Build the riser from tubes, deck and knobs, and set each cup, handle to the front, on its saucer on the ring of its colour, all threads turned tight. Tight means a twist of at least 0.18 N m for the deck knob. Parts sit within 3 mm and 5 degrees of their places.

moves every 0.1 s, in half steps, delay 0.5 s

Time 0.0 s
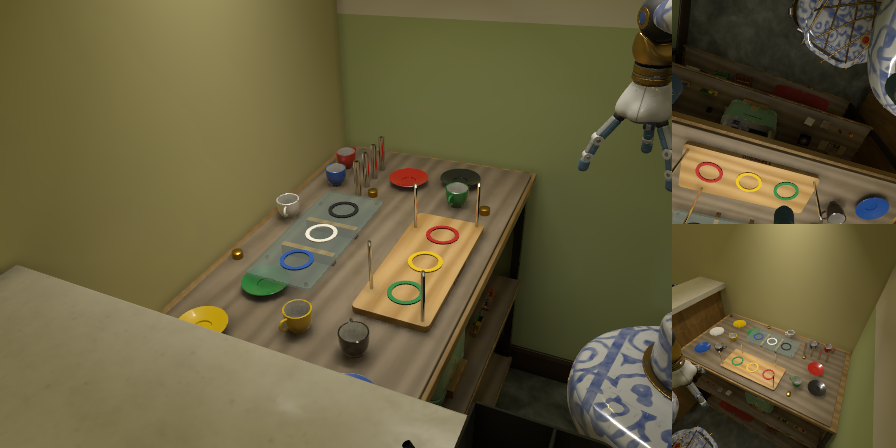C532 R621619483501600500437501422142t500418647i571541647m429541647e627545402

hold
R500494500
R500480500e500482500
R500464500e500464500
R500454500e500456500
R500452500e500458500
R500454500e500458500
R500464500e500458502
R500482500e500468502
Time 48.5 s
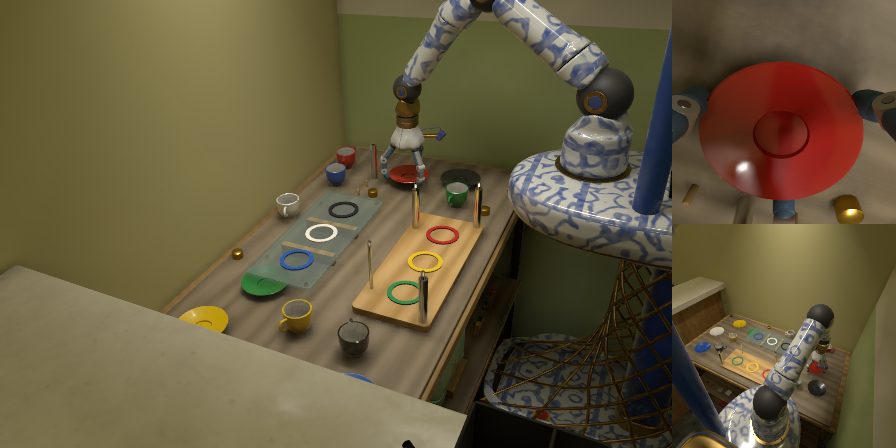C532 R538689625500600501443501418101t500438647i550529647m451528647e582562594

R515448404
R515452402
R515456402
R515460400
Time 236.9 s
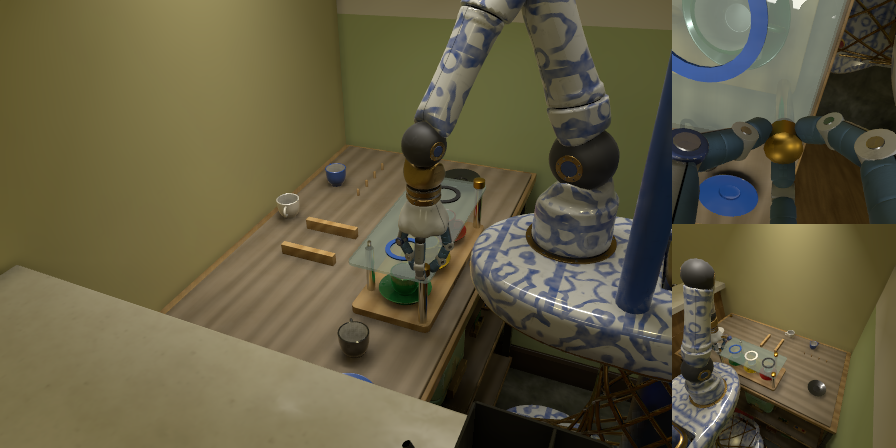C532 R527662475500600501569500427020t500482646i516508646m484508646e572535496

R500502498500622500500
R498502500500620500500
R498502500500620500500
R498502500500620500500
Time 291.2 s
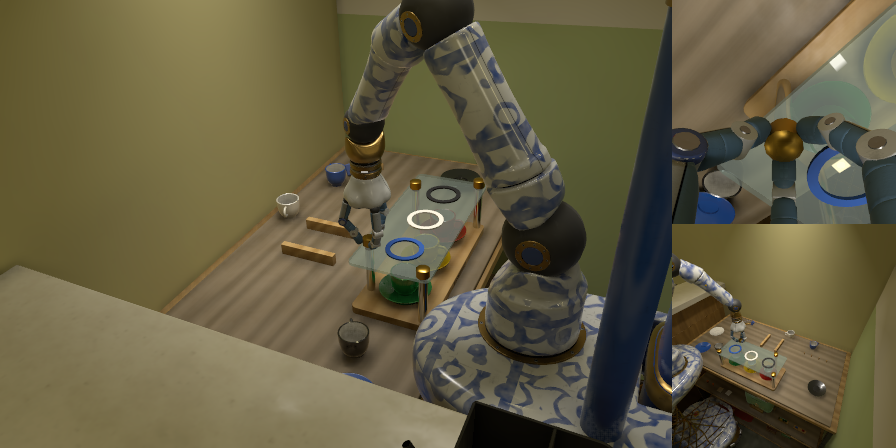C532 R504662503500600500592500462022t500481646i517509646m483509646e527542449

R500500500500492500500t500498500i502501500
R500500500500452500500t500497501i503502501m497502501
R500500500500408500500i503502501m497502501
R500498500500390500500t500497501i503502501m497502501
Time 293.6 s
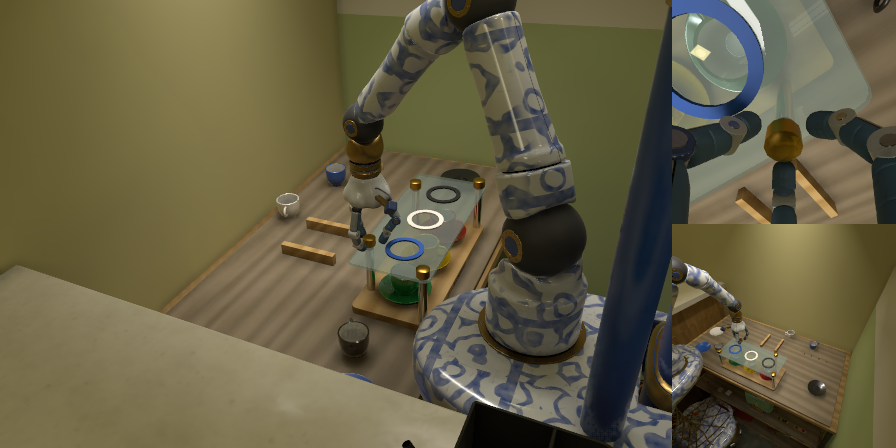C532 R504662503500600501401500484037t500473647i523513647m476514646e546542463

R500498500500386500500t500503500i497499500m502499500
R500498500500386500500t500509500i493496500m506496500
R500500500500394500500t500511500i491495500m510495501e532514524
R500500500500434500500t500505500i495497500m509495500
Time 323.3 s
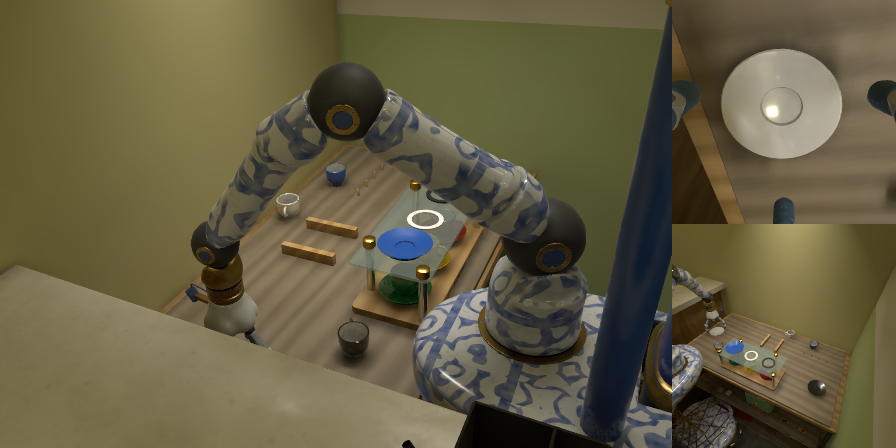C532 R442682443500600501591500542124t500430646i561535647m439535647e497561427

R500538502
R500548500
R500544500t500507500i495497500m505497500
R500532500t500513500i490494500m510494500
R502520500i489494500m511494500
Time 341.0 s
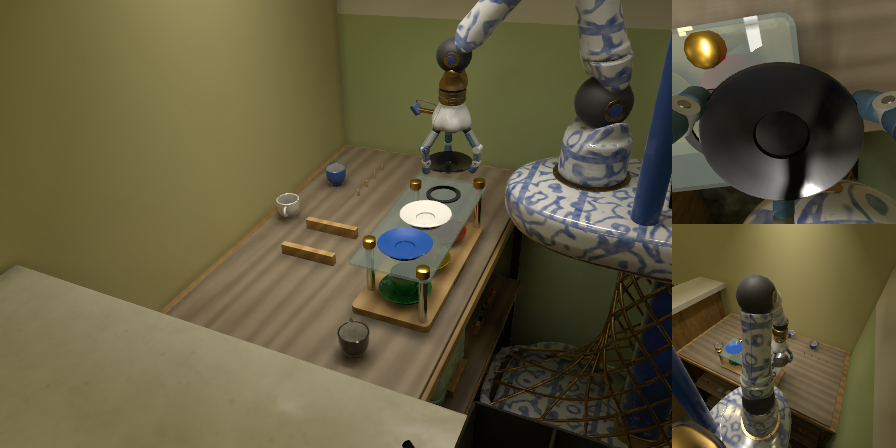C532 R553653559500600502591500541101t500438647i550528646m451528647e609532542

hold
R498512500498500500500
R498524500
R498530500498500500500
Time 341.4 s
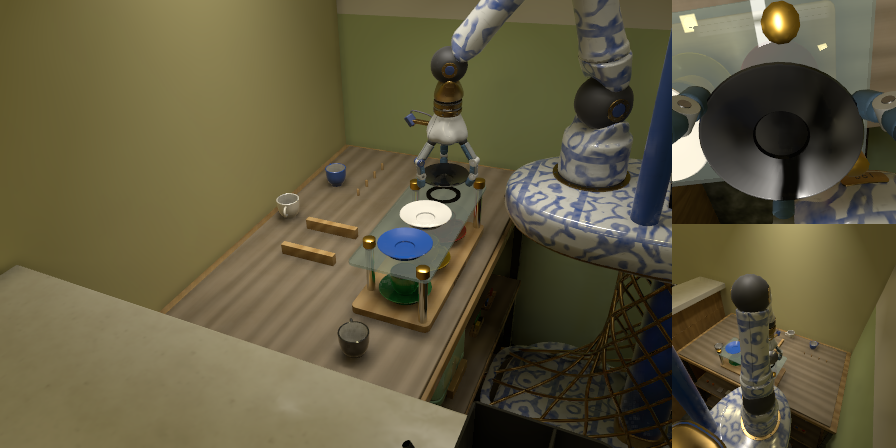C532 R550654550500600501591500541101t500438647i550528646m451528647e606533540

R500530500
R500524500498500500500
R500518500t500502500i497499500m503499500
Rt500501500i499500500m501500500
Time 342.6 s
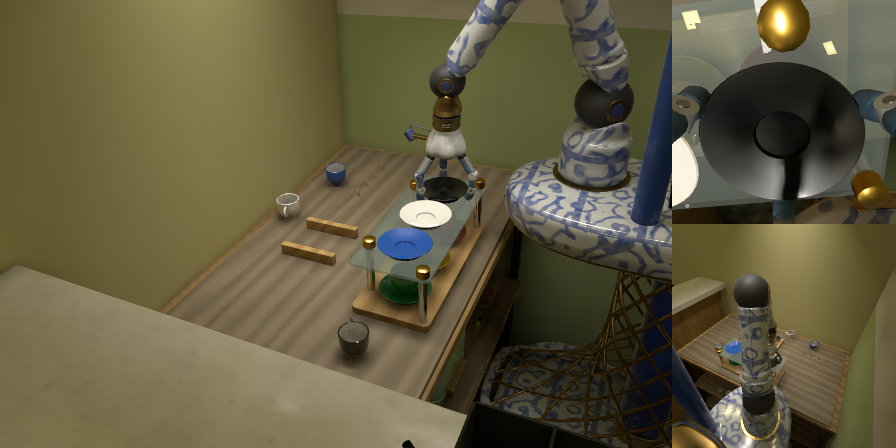C532 R549662549500600499591501541104t500436647i551529646m450529647e599536540

Ri501501500
hold
hold
hold
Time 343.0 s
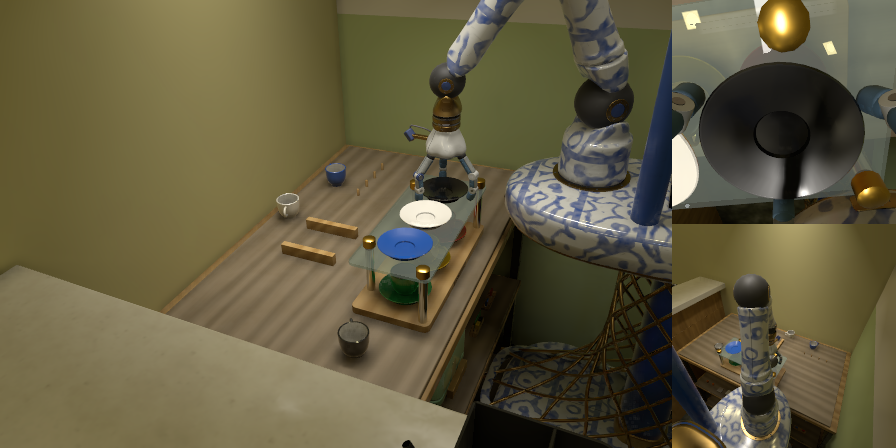C532 R549662549500600499591501541117t500431647i557533647m443533647e599536540

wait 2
R498480502
R494462508t500503500i498498500m502499500
R482458526500502500500t500509500i493496500m507496500
R466464548502506500500t500512500i490494500m510494500
R448474568502508500500i489494500m510494500
R437486582502512502500t500506500i489494500m510494500
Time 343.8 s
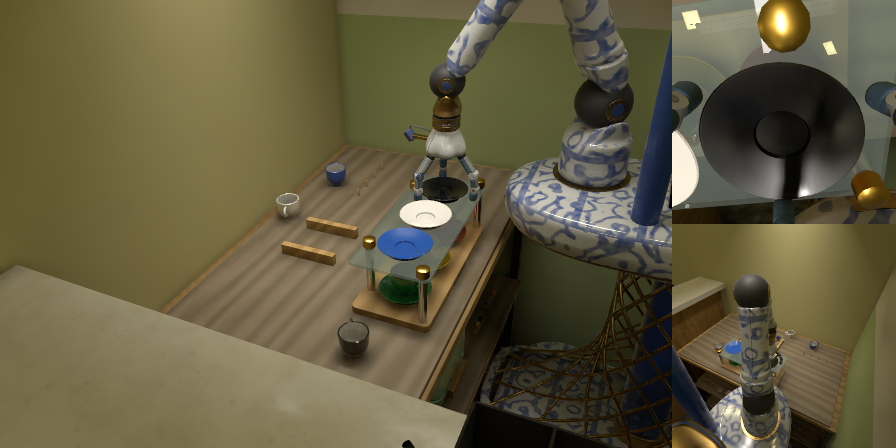C532 R549662549500600499591500541121t500431647i559534647m441534647e600535540

R431498590502514502500t500504500i491495500m509495500
R431504592502512502500t500504500i496497500m504498500
R433508590502512504500t500506500i497498500m504498500
R433512590502514504500t500497500i498499500
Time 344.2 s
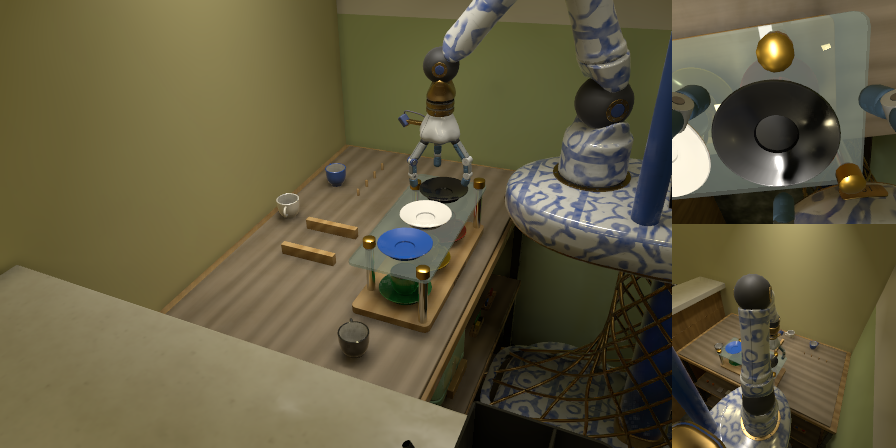C532 R544653557500600500592501539103t500441647i552530647m448530647e600535542

R433516590502514504500t500498500i495497500m505497500
R433520588502514504500t500502500i499500500m501500500e442550546
R433522588504514504500e446556550
R433524588504512504500e446564548
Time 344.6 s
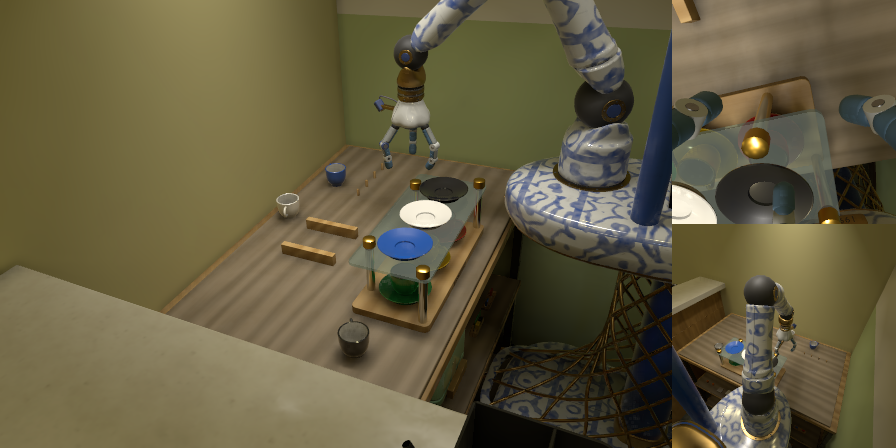C532 R529653576499600500595501530086t500446647i543525647m457525647e586542548

R433528586502512504500t500500499i501500500m499500500
R433532586502514504500t500502500i497498500m503498500
R435538586502514504500i501500500m499500500
R435542582502514506500t500503500i497498500m503498500
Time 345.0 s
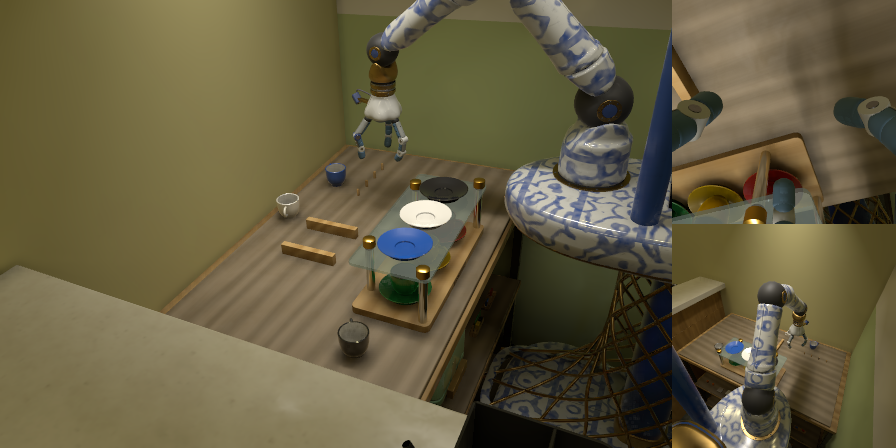C532 R515656596498600501598502520081t500447647i540523647m460523647e573553557

R439548578502512506500i502501500m498501500
R446554570502510504500i501501500
R464552548
R480544524502504504500
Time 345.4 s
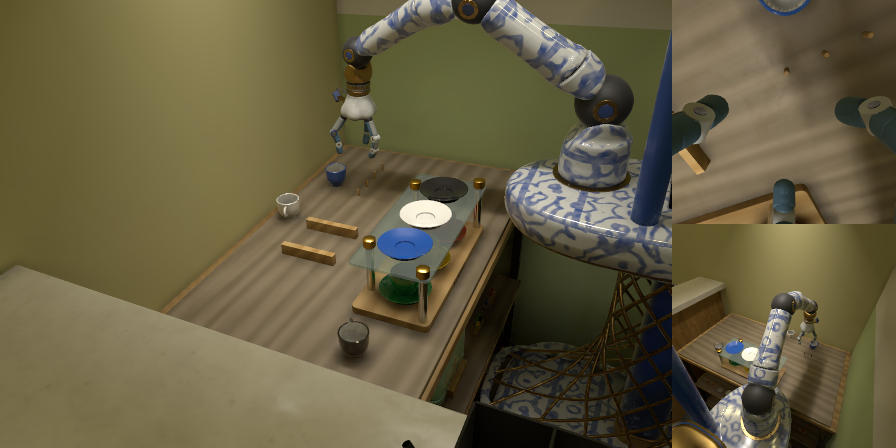C532 R501663615497600503599503510079t500450647i540523647m460523647e561572569

R490524508
R496508502
hold
hold
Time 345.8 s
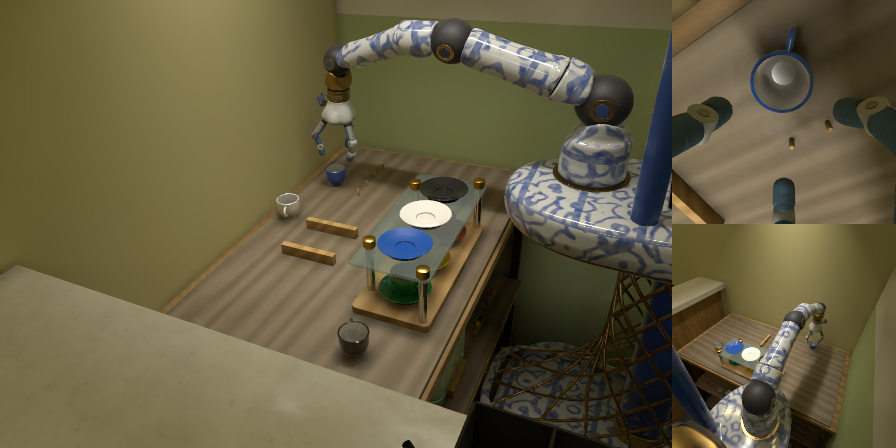C532 R489673631496600504600504502079t500452647i541523647m459524647e556597581

hold
hold
R500514500
R498528502
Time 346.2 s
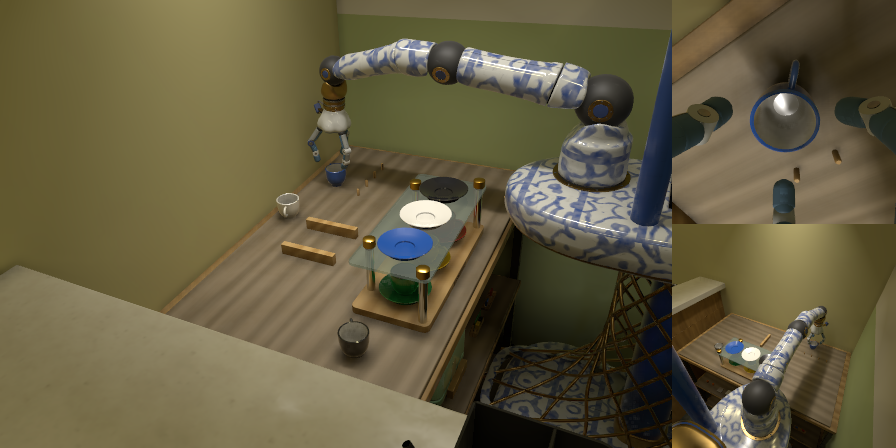C532 R487678632494600505600506501080t500452647i541524647m458524647e556601582

R498536502
R500538500t500503500i498499500m502499500
R500534500t500508500i493496500m507496500
R500524500t500512500i490494500m510494500
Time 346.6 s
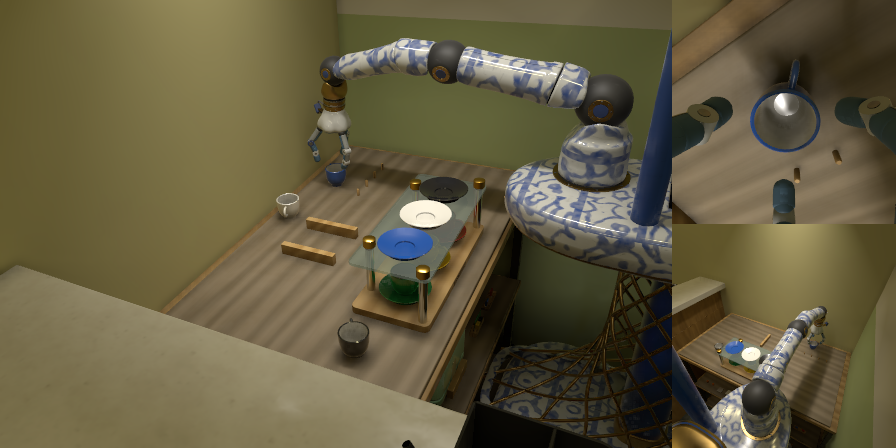C532 R487679632494600505600506501080t500452647i541524647m458524647e556601582

R500512500t500512500i490494500m510494500
Rt500511500i490494500m511494500
Rt500504499i495497499m505497499
Rt500508498i490494497m510494497
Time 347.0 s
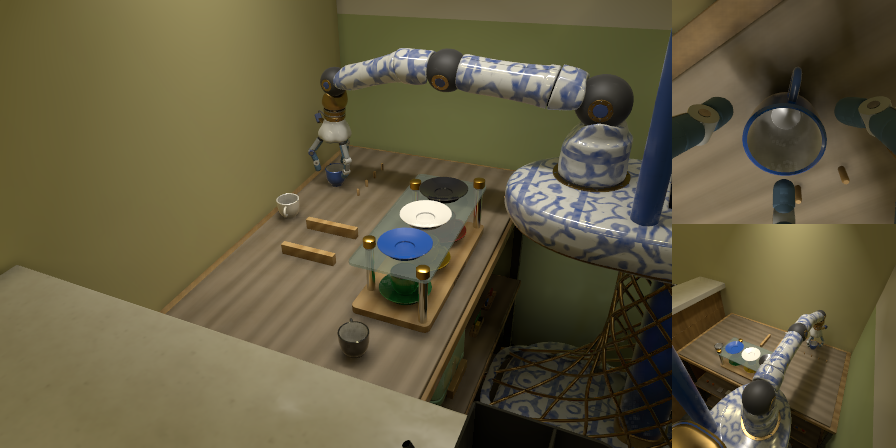C532 R487687633494600505600506501075t500455647i540523647m460523647e555607583

Rt500512496i484491494m516491494
Rt500513496i484491494m517491494
R500496500m516491494
R502480498
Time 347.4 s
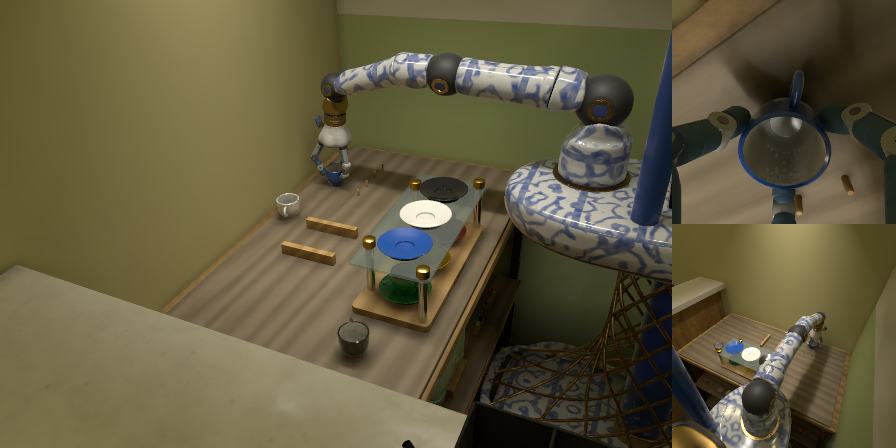C532 R487688633494600505600506501053t500466647i530517647m470518647e555608583

R502462492500496500500
R506450472500486498500
R512446452502474496500
R516450436502456496500
R520456430502442496500
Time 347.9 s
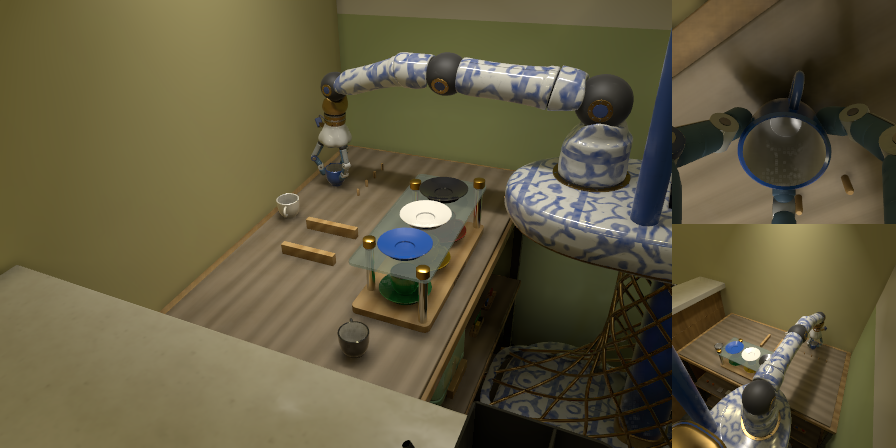C532 R487687632494600505600506501051t500467646i529517646m471517646e555606583

R521464428502436494500
R519468428502434494500
R517470428502432494500
R519470428502434494500
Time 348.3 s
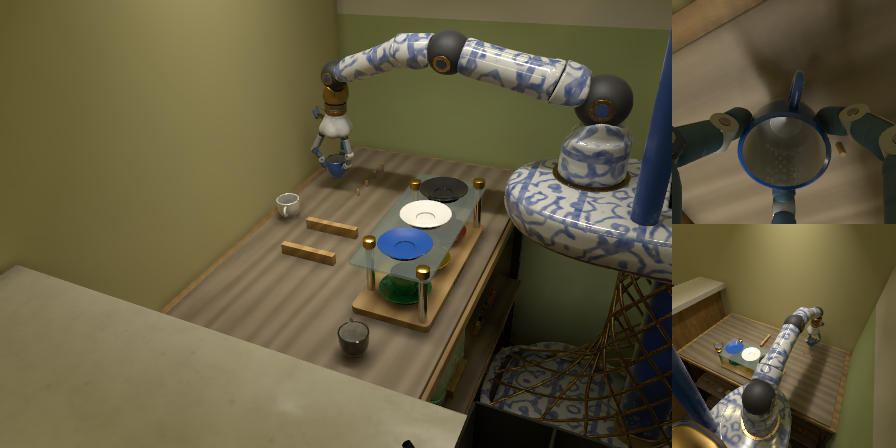C532 R489676623495600505598504521051t500467646i529517646m471517646e555589575

R519472426502434494500
R521474426500434494500
R519474426500434496500
R519474426500434496500
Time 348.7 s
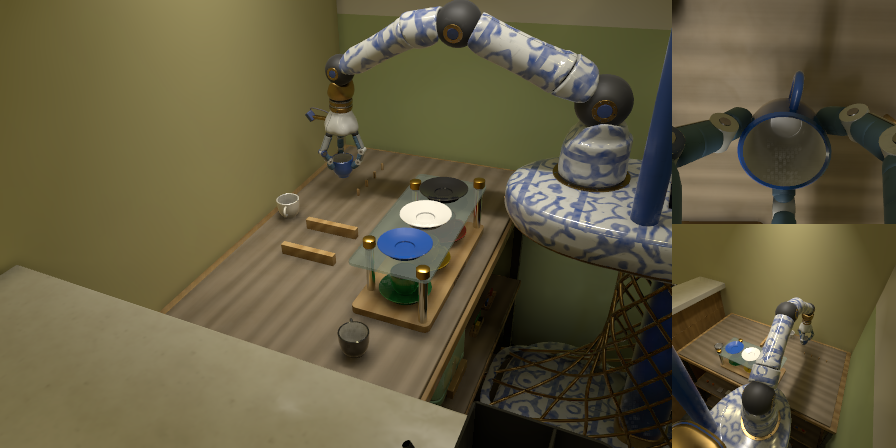C532 R493669608496600505576500565051t500467646i529517646m471517646e559573567

R519476426500434494500
R519478426500434494500
R519478426498434494500
R519478426498434494500
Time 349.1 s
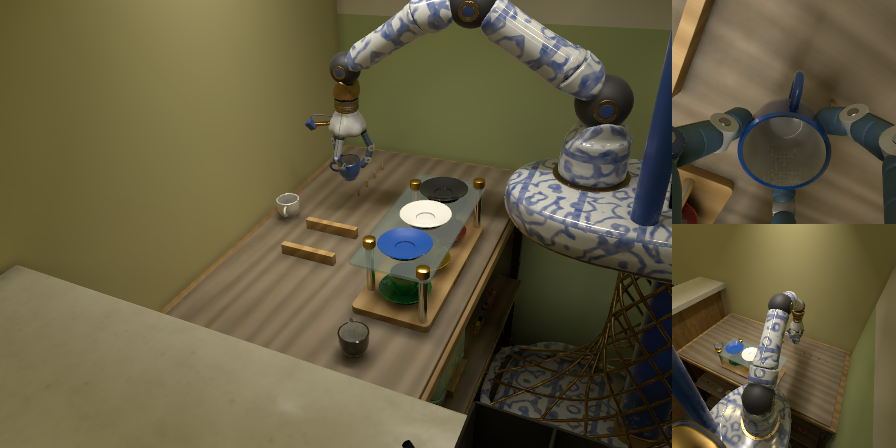C532 R497664591498600505535497594051t500467646i529517646m471517646e565563560

R519478426498434496500
R521480426498434496500
R521480424498434494500
R519480424498434494500
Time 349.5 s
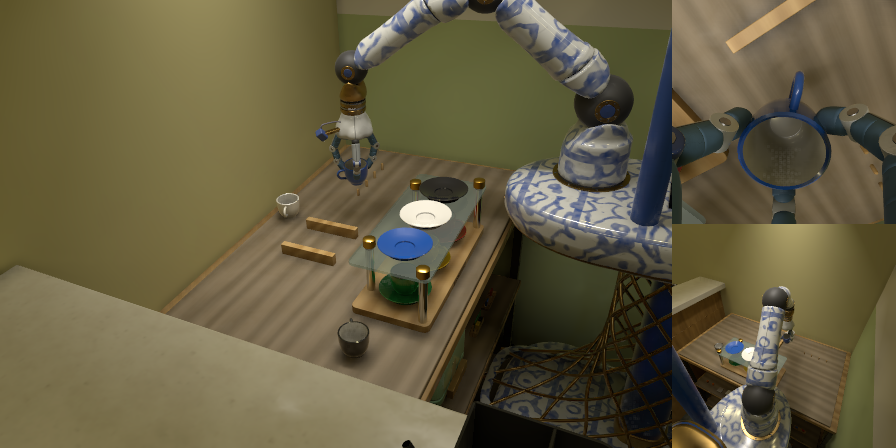C532 R501659575499600504484496599051t500467646i529517646m471517646e570555555

R519482426498434496500
R521482426498434496500
R519482424498434496500
R519482424496434496500
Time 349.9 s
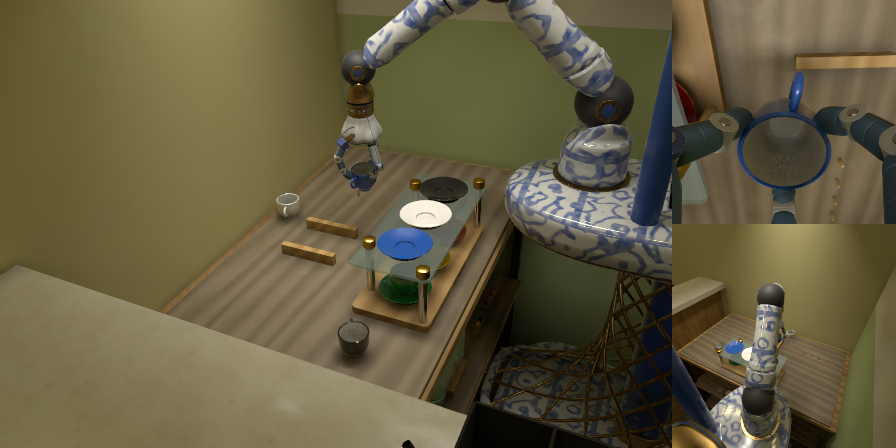C532 R505654559501600503438498579051t500467646i529517646m471517646e575550551

R519484426496434496500e506494496
R521484424496434496500
R519484424496434496500
R521486422496434496500
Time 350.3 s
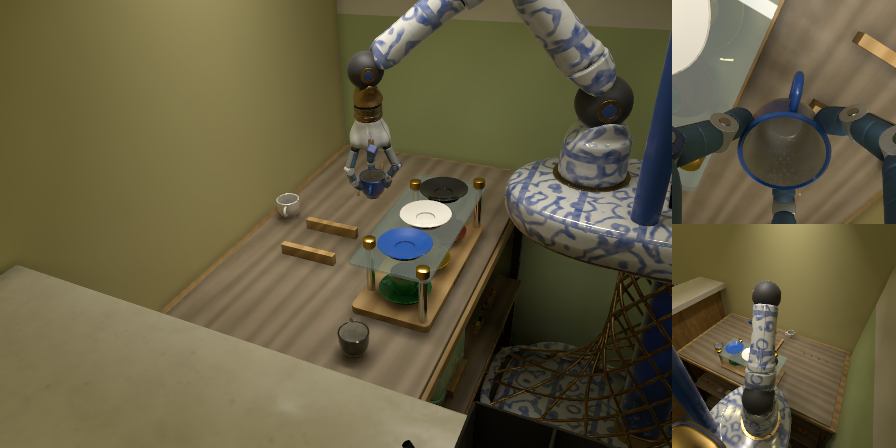C532 R509651542502600503408501539051t500467646i529517646m471517646e578547548

R521488424496434496500
R521488424496436496500
R519490422496444496500
R519492420496454496500
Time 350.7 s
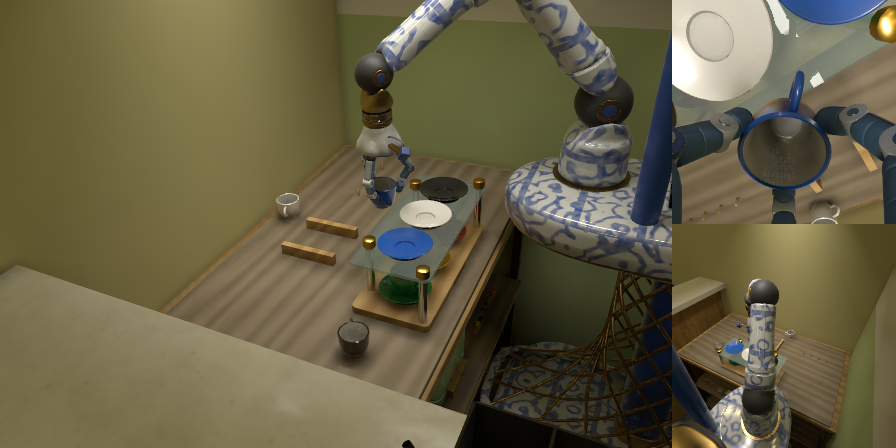C532 R514647525504600503401504489051t500467646i529517646m471517646e579546546

R516500434496470498500
R512506454498486500500
R506504478
R502500492498500500500
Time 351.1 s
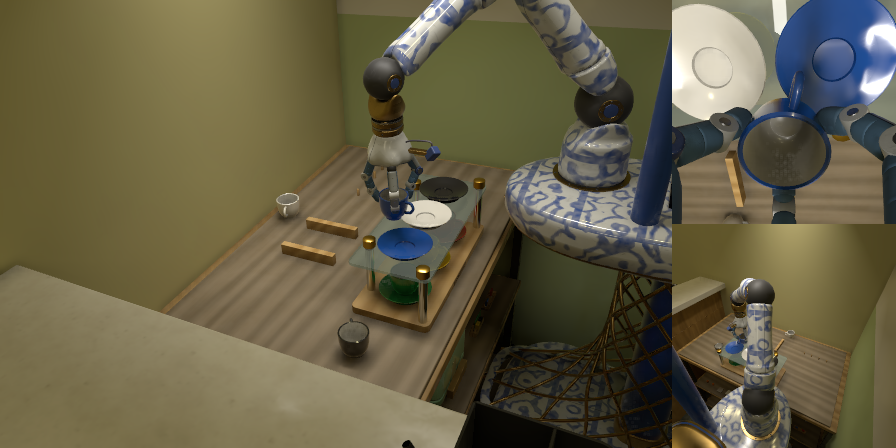C532 R518645508505600503417506445051t500467646i529517646m471517646e578547542

Ri485491494m515490494
R500500502
R500502502
R500512502
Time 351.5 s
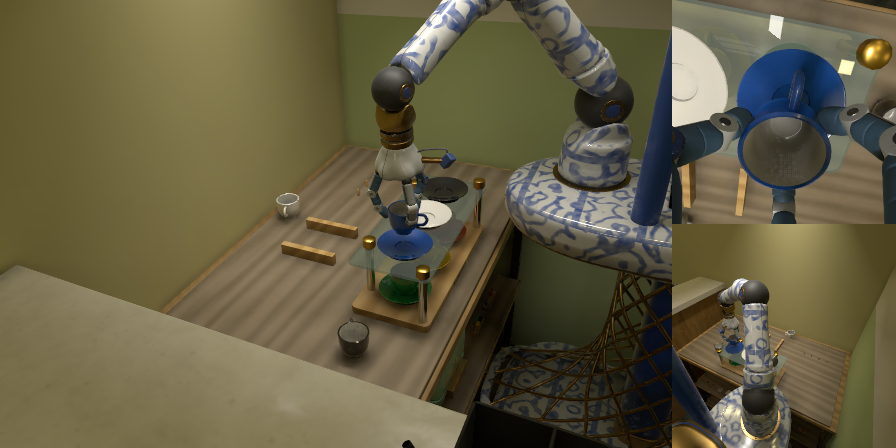C532 R520645498506600503426506433051t500467646i529517646m471517646e577548538

R500524500
R500534500
R500534502500498500500
R502526502
